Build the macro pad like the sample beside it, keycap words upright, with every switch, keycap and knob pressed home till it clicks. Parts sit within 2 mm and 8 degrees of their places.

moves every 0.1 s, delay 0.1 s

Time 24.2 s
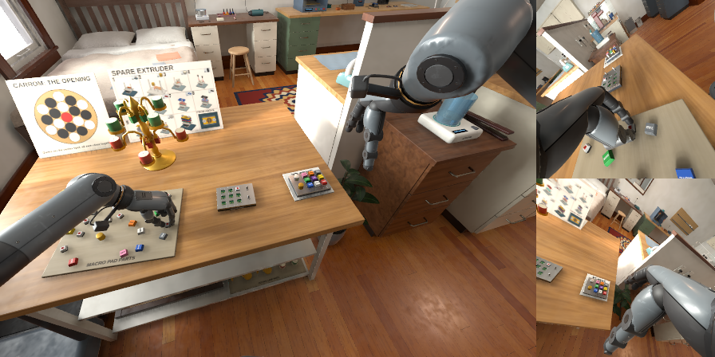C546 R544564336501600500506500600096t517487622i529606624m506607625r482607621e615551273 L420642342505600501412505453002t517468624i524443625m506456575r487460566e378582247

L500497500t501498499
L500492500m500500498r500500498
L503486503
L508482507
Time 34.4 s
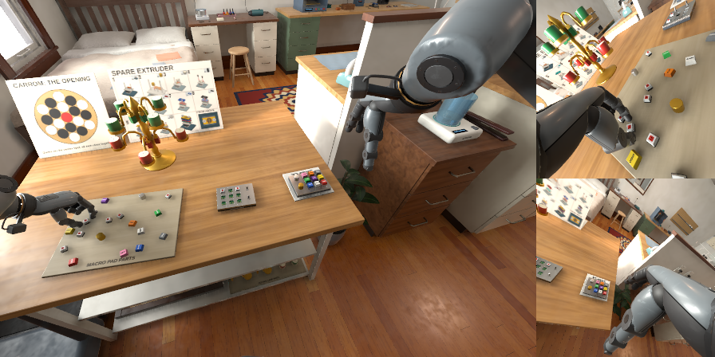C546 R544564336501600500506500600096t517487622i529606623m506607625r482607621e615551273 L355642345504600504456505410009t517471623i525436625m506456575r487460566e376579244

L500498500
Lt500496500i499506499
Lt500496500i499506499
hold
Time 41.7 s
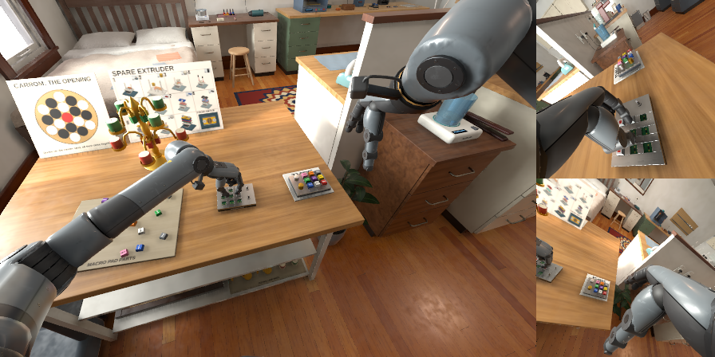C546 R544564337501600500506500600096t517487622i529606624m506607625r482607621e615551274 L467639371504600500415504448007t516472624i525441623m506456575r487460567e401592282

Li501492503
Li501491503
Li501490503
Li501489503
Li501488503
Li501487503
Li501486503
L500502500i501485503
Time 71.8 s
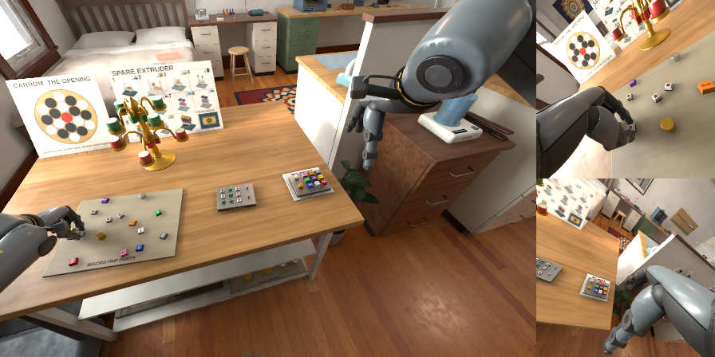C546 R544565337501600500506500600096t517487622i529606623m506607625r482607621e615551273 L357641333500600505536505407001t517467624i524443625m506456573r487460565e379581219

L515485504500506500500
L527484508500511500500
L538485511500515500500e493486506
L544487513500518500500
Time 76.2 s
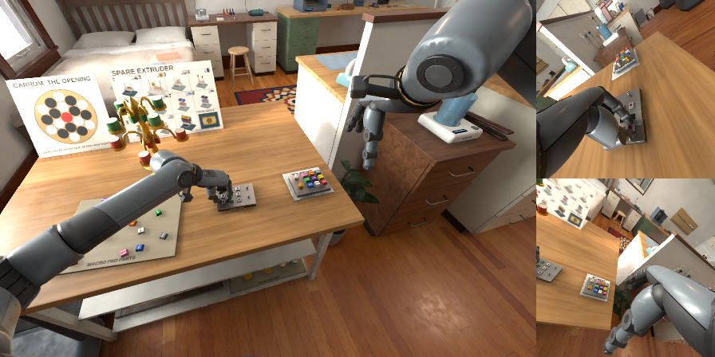C546 R544564337501600500506500600096t517487622i529606623m506607625r482607621e615551273 L461640363504600502417505445000t516466623i524443625m506456572r487460564e392589274

hold
L500500500t501499500i500502500
Lt500501500i500501500
Li500499500
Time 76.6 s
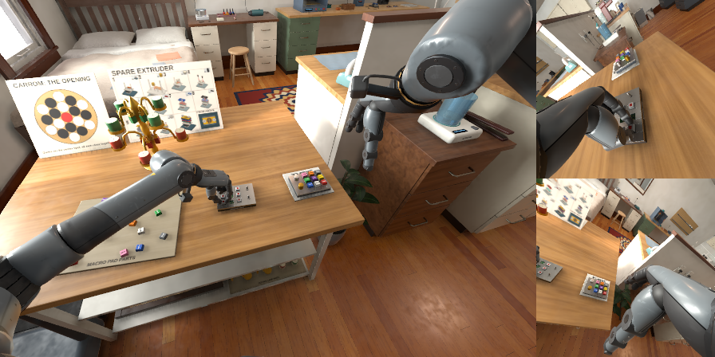C546 R544564337501600500506500600096t517487622i529606624m506607625r482607621e615551273 L461640363504600501417505445001t516466623i524443626m506456572r487460564e392589274

L500499500t500502500i500498500
L500497500t500503500i500497500
L499493500t500503500i500497500
L497491499t501503500i501495499m500500501r500500501
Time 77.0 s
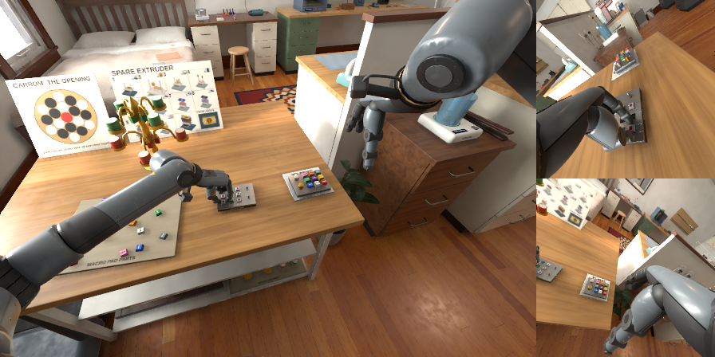C546 R544564337501600500506500600096t517487622i529606624m506607625r482607621e615551273 L461639362504600501417505445005t516469623i525440626m506456572r487460564e392588274

L494491497m500500502r500500502
L490495496499500500500m500500502
L488500495498500501500m500500502
L492505497
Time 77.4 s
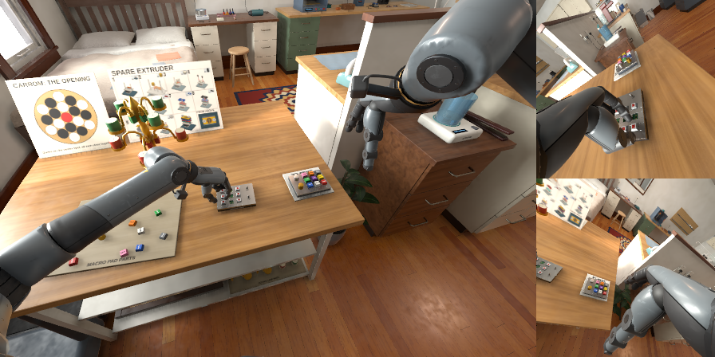C546 R544564337501600500506500600096t517487622i529606623m506607625r482607621e615551273 L457636361504600501417504445009t517471623i525436625m506456574r487460566e389587272

L497509499
L500510500
L499512499i500499501
L499512499
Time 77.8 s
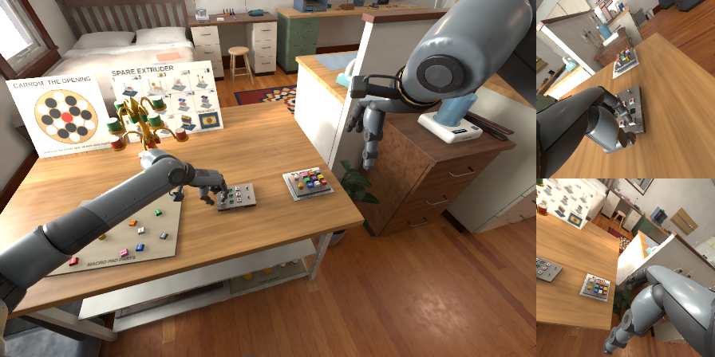C546 R544564337501600500506500600096t517487622i529606624m506607625r482607621e615551274 L456638361504600501417504445008t517471623i525438624m506456575r487460566e389587272

L498512499498500501500i500497502
Li500496502
Li500495502
Li500494502
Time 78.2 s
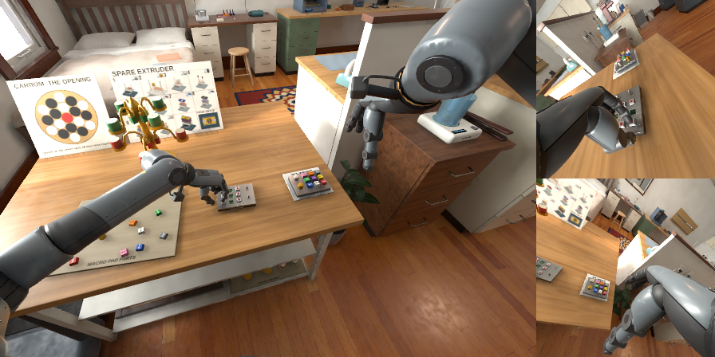C546 R544564337501600500506500600096t517487622i529606624m506607625r482607621e615551274 L456638362505600501417505445007t517471623i525439624m506456575r487460566e389587273

Li500493502
hold
Li500492502
L498511499i501492502
L498505499i501491502
L498499499
L499493500
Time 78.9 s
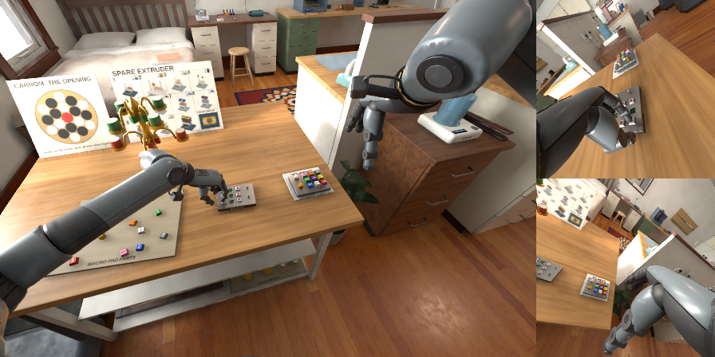C546 R544564337501600500506500600096t517487622i529606624m506607625r482607621e615551274 L456637361504600500417503445010t517471623i525434625m506456575r487460566e389587272

L499487500
L492482499500497500500i499504499
L482482498500493500500i499506499
L468485497500487500500
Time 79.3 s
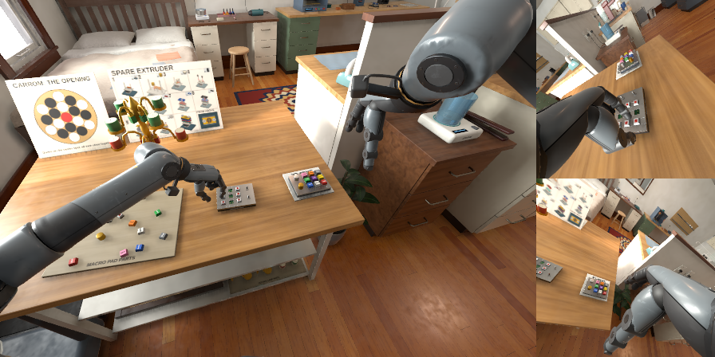C546 R544564337501600500506500600096t517487622i529606624m506607625r482607621e615551274 L452631360504600500420503441010t517471623i525434625m506456575r487460566e386583270

L458489496500484500500
L455493496500483500500
L455495496500482500500
L455497496501482501500
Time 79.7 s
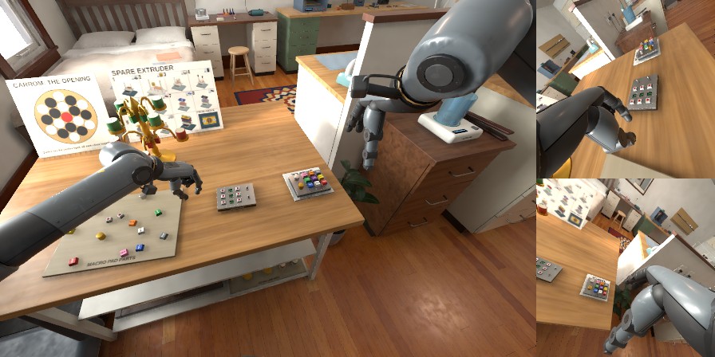C546 R544564337501600500506500600096t517487622i529606623m506607625r482607621e615551273 L433627359504600501437503422009t517472623i525436625m506456575r487460566e379577258

L455498496501482501500
L455499496500482500500
L454500496500483500500
L454501496500483500500
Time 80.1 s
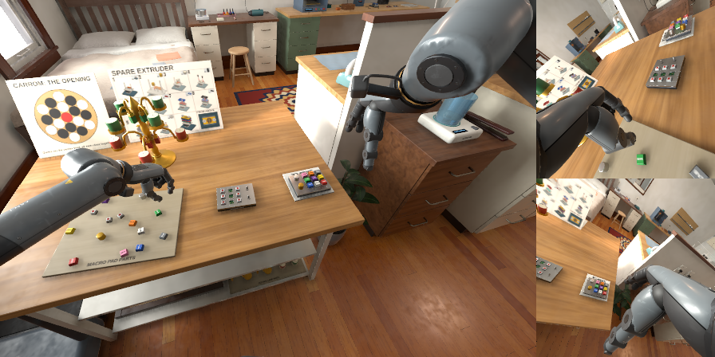C546 R544564337501600500506500600096t517487622i529606623m506607625r482607621e615551273 L413627357504600503461504408009t517472623i525436625m506456575r487460566e374572248

L455502495500482501500
L455502495500482501500
L455502496500482501500
L455503496500482501500
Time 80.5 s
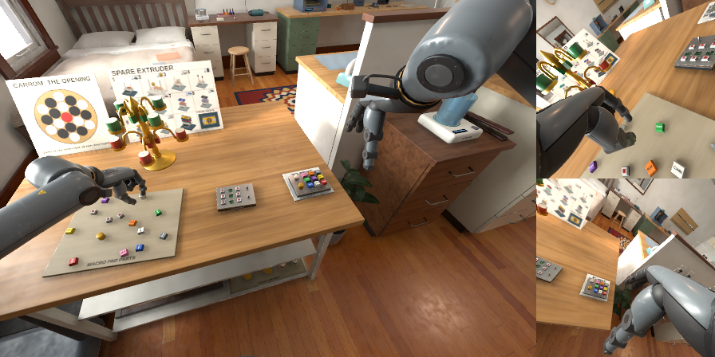C546 R544564337501600500506500600096t517487622i529606624m506607625r482607621e615551273 L393627355503600504487504401009t517472623i525436625m506456575r487460566e373570241

L454505496501482500500
L455506496501483500500e500501491
L455506495500482501500
L455507495500482501500
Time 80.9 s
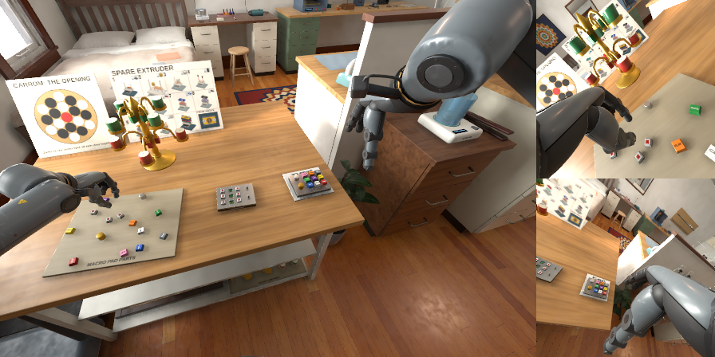C546 R544564337501600500506500600096t517487622i529606624m506607625r482607621e615551273 L373629353502600505514505401009t517472623i525436625m506456575r487460566e373571237

L457510496500483501500
L464512497500486501500
L474514498500489501500
L486514499
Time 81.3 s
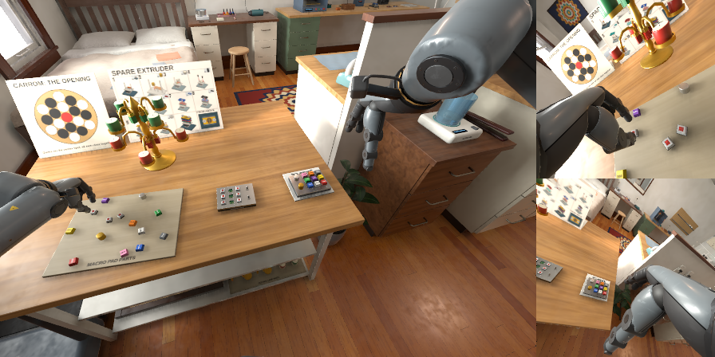C546 R544564337501600500506500600096t517487622i529606624m506607625r482607621e615551273 L357635352500600505535505406009t517472623i525436625m506456575r487460566e374575237

L496512499
L501506500
hold
hold
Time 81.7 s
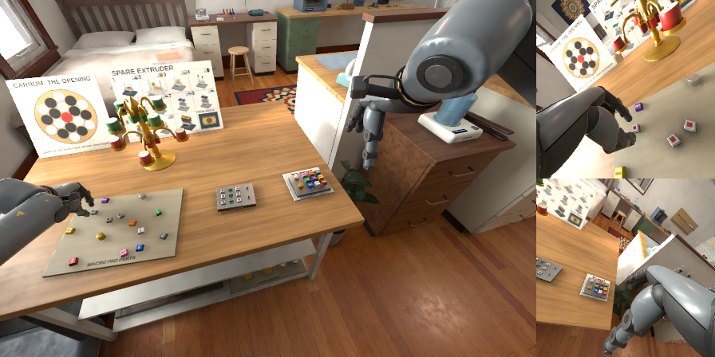C546 R544564337501600500506500600096t517487622i529606624m506607625r482607621e615551273 L356638352500600505536505407009t517472623i525436625m506456575r487460566e375577237

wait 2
L500504502
L500509504500501500500
L500511503
L500510501500501500500
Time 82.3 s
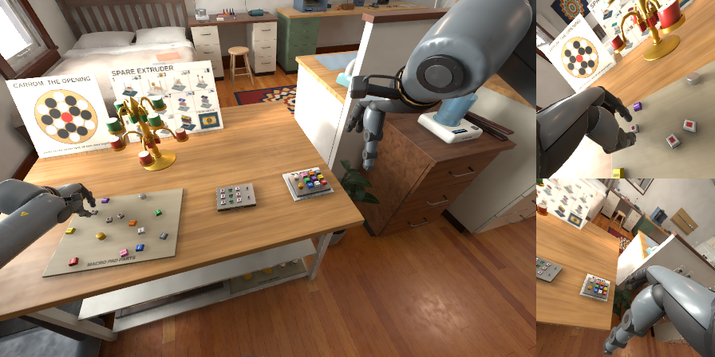C546 R544564337501600500506500600096t517487622i529606624m506607625r482607621e615551273 L356640353500600505535505407009t517472623i525436625m506456575r487460566e376579239

hold
hold
L500501499
hold
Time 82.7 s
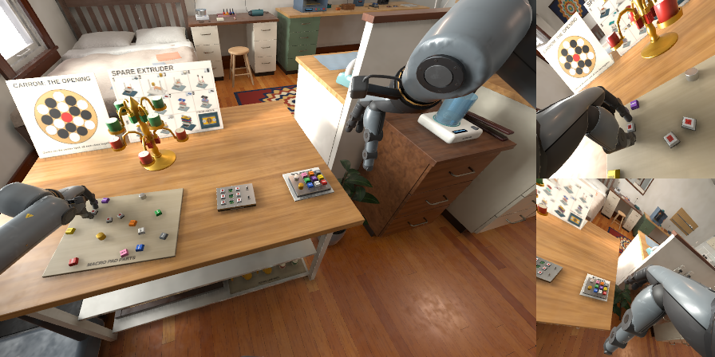C546 R544564337501600500506500600096t517487622i529606624m506607625r482607621e615551273 L356642353500600505535505406009t517471623i525436625m506456575r487460566e376579239

Lt500499500i499503500
L500499500t500497500i499506500
L500498500
Lt500496500i499506499
Lt500496500i499506499
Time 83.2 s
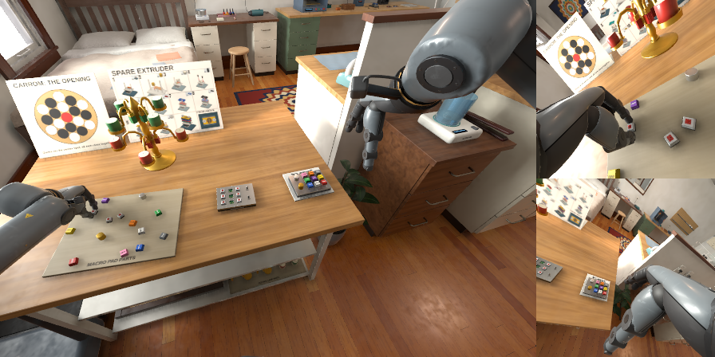C546 R544564337501600500506500600096t517487622i529606623m506607625r482607621e615551273 L356642353500600505535505406004t517469623i525441625m506456575r487460566e376579239

L500499500t500499500i500504500
Li500502499m500500499
Lt501499499i500501499m500500498r500500499
Lt501496499i500503499r500500498
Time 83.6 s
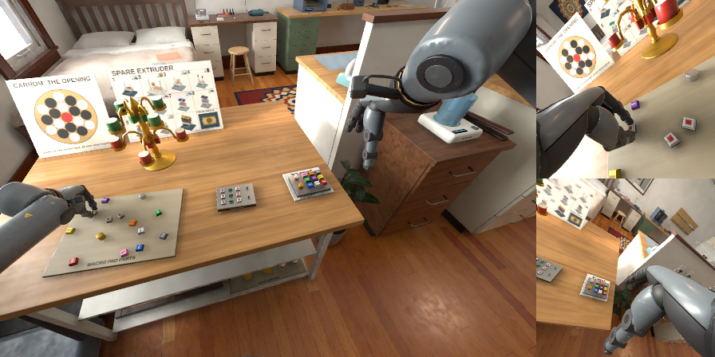C546 R544564337501600500506500600096t517487622i529606623m506607625r482607621e615551273 L356642353500600505535505406002t516469624i524444625m506456574r487460566e376579239

L500497500m500500498
L501492500
L506488501
L514485503500499500500
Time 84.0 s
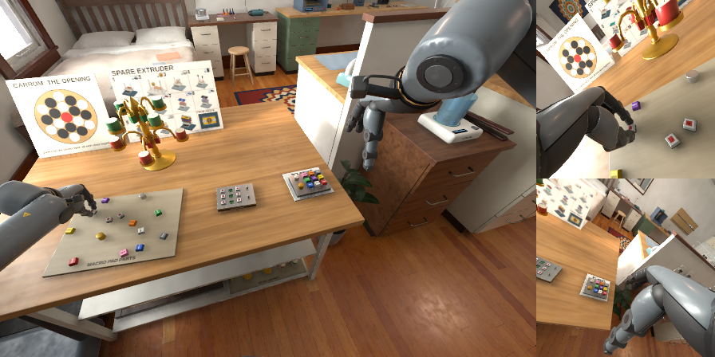C546 R544564337501600500506500600096t517487622i529606623m506607625r482607621e615551273 L356640353500600505535505406001t517468623i524444625m506456572r487460564e375578238

L527484506
L539485509500498500500
L546488511500498500500
L549491511500498500500e504509511
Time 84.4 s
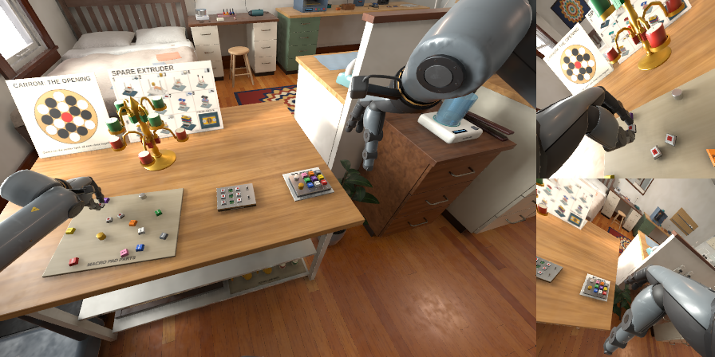C546 R544564337501600500506500600096t517487622i529606623m506607625r482607621e615551273 L370633356500600505537505407001t517468623i524444625m506456572r487460564e376580240

L550493511500498500500e506511515
L550494510500497500500e508513517
L551495511
L550496511500498499500
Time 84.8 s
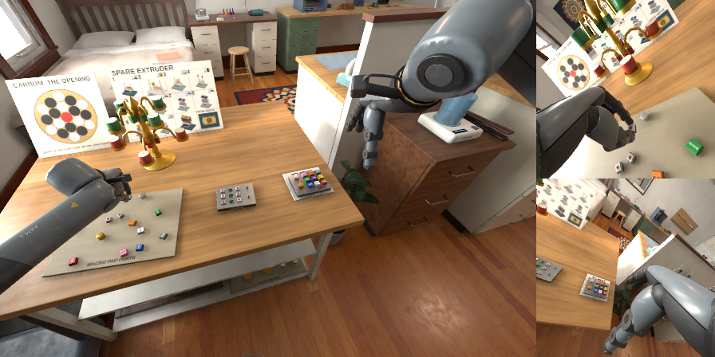C546 R544564337501600500506500600096t517487622i529606623m506607625r482607621e615551274 L392630360499600505540505409001t517468623i524444625m506456572r487460564e380585248

L550496511500498499500
L551497510500498500500
L551498510500498500500
L551499511500498500500
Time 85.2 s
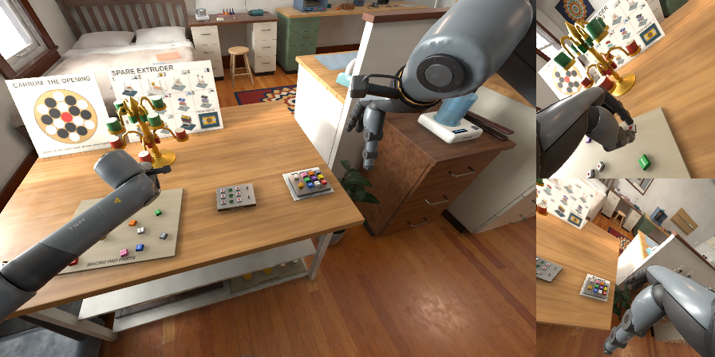C546 R544564337501600500506500600096t517487622i529606624m506607625r482607621e615551273 L414629365499600505543505410001t517468623i524444625m506456572r487460564e387593259

L550499511500498500500e523511529
L550500510500498500500e525510529
L551501510500498500500e528510529
L551502510500498500500
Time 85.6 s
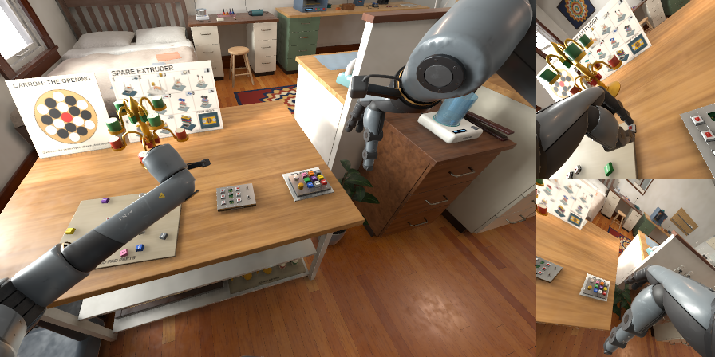C546 R544564337501600500506500600096t517487622i529606624m506607625r482607621e615551273 L436628370499600505546505412001t517468623i524444625m506456572r487460564e399598273

L550503510500498500500
L549505510500498500500
L540508508500498500500
L530511506
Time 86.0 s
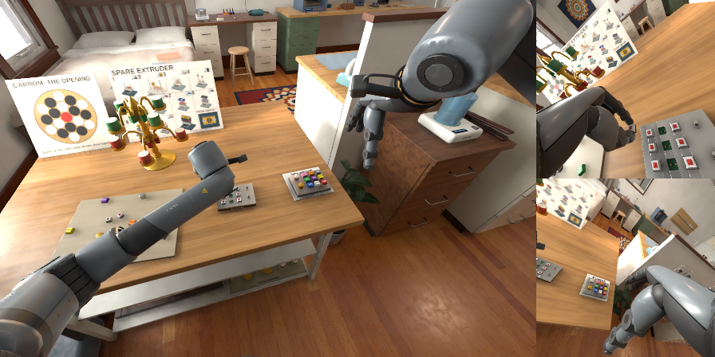C546 R544564337501600500506500600096t517487622i529606623m506607625r482607621e615550273 L458630374499600505549505413001t517468623i524444625m506456572r487460564e413600283

L516512503
L504510500
L499506499
L499502500
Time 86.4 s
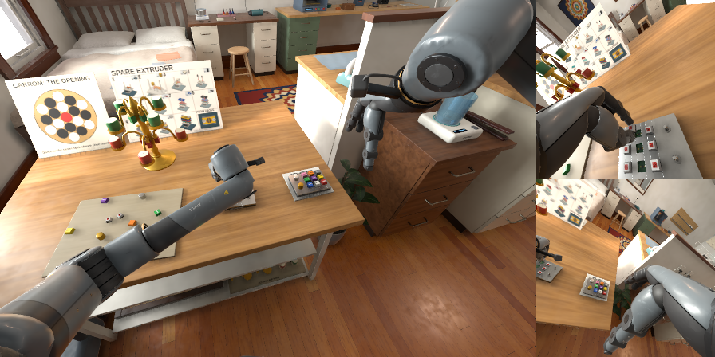C546 R544564337501600500506500600096t517487622i529606624m506607625r482607621e615550273 L464635376499600505550505413001t517468623i524444625m506456572r487460564e417602284

hold
hold
hold
hold
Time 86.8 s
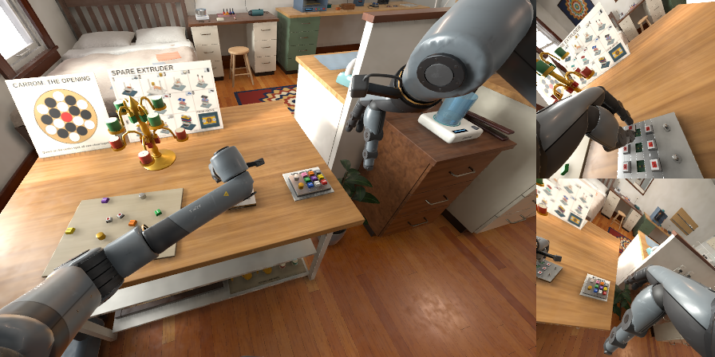C546 R544564337501600500506500600096t517487622i529606624m506607625r482607621e615551274 L463635376499600505550505413001t517468623i524444625m506456572r487460564e417602284

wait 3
L501506499501498500500
L502511498501497500500
L501510498e500500499
L499506500
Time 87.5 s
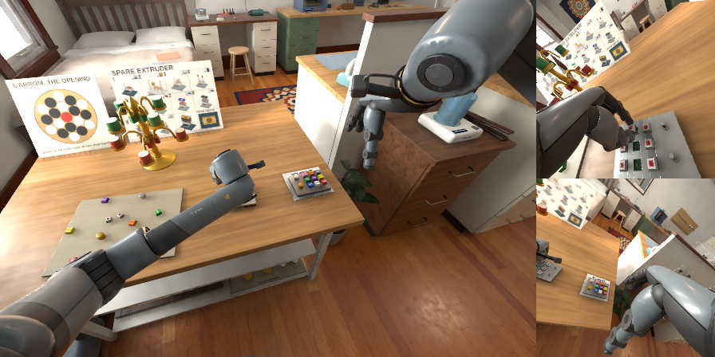C546 R544564337501600500506500600096t517487622i529606624m506607625r482607621e615550273 L464638375499600505552505415001t517468623i524444625m506456572r487460564e417602283

L498504501
L498503501
hold
L500500500
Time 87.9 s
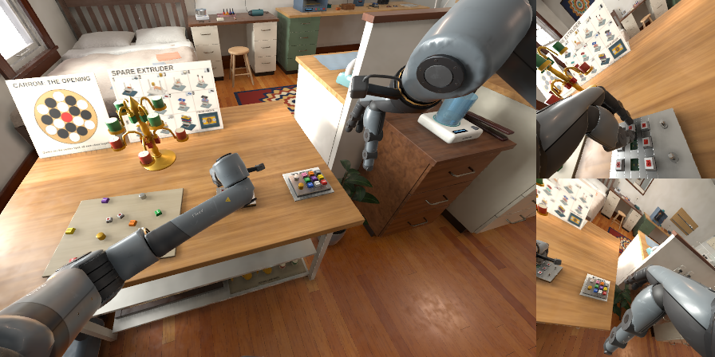C546 R544564337501600500506500600096t517487622i529606624m506607625r482607621e615551273 L463640376499600506552505415001t517468623i524444625m506456572r487460564e417602283

hold
hold
hold
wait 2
Lt500499500i500502500
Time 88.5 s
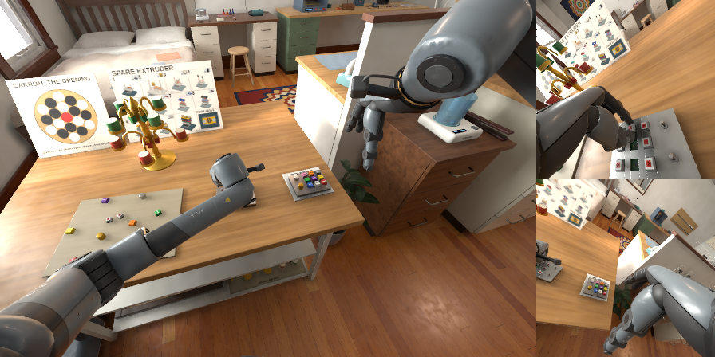C546 R544564337501600500506500600096t517487622i529606623m506607625r482607621e615551273 L463640376499600506552505415001t516468623i524444625m506456572r487460564e417602283

L500500500500499500500t501500500i500501500
Lt500501500i500499500
L500500500500500500500t500502500i500498500
L500497499t500503500i500497500
